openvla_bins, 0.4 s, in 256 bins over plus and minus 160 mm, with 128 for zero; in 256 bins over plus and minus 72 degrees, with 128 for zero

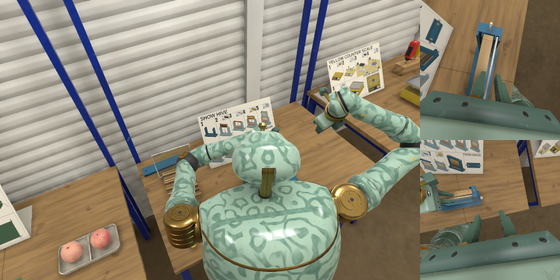R 429 -49 988, 12 32 94, 84 -53 7, 40. L 284 86 1179, 50 46 74, 43 61 -67, 20. Base. Camera 1139, -9 -71 -70

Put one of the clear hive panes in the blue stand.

128 128 128 128 128 128 92 93 105 116 128 128 129 82 128 128 128
